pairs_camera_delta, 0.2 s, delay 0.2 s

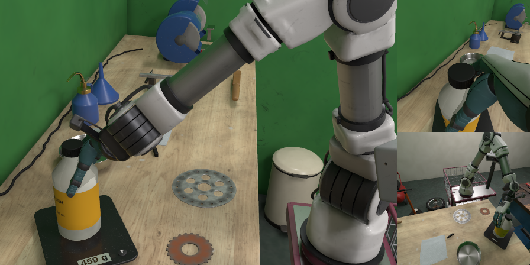R -238 77 880, -58 72 38, -8 -51 85, 96, tips 15 -13 123, 21 106 124, 4 106 125, -13 107 122. Camera 666, 6 -87 -49

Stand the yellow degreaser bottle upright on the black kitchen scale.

position x=+3 y=-5 z=-2 thumb thumb_x=+0 thumb_y=+0 thumb_z=+0 index index_x=+0 index_y=-1 index_z=+0 middle middle_x=+0 middle_y=+0 middle_z=-1 ring ring_x=+0 ring_y=-1 ring_z=+0
